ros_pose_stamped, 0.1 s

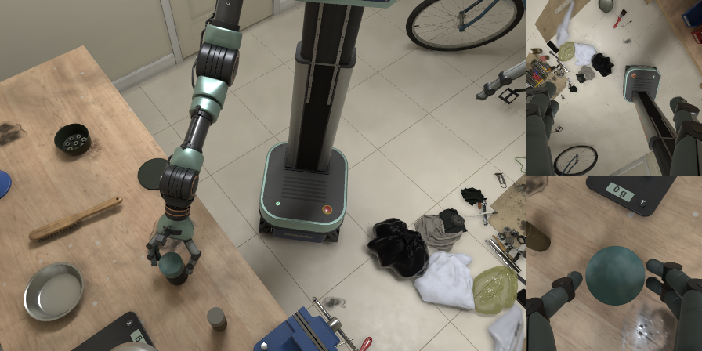R 714 -341 969, 57 -9 -82, -16 -99 0, 74, tips 0 -46 145, 12 45 147, -12 45 146. L 412 362 1363, 0 0 -100, 0 -100 0, 126, tips 0 75 145, 12 -74 147, -12 -74 147. Camera 1001 -67 1948, -51 -7 -86, -14 99 0
right_pose: {position: {x: 0.7141, y: -0.3409, z: 0.9690}, orientation: {x: 0.951, y: -0.079, z: 0.299, w: 0.024}}
right_gripper: {position: 0.0740}
right_thumb: {thumb_x: 0.0000, thumb_y: -0.0462, thumb_z: 0.1453}
right_index: {index_x: 0.0115, index_y: 0.0446, index_z: 0.1468}
right_middle: {middle_x: -0.0115, middle_y: 0.0451, middle_z: 0.1462}
left_pose: {position: {x: 0.4116, y: 0.3619, z: 1.3633}, orientation: {x: 1.000, y: 0.000, z: -0.001, w: 0.000}}
left_gripper: {position: 0.1261}
left_thumb: {thumb_x: 0.0000, thumb_y: 0.0752, thumb_z: 0.1454}
left_index: {index_x: 0.0115, index_y: -0.0741, index_z: 0.1465}
left_middle: {middle_x: -0.0115, middle_y: -0.0741, middle_z: 0.1465}

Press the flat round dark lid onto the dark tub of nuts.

right_pose: {position: {x: 0.7095, y: -0.3434, z: 0.9894}, orientation: {x: 0.950, y: -0.079, z: 0.300, w: 0.024}}
right_gripper: {position: 0.0986}
right_thumb: {thumb_x: 0.0000, thumb_y: -0.0614, thumb_z: 0.1453}
right_index: {index_x: 0.0115, index_y: 0.0618, index_z: 0.1463}
right_middle: {middle_x: -0.0115, middle_y: 0.0613, middle_z: 0.1462}
left_pose: {position: {x: 0.4114, y: 0.3620, z: 1.3633}, orientation: {x: 1.000, y: 0.000, z: 0.000, w: 0.000}}
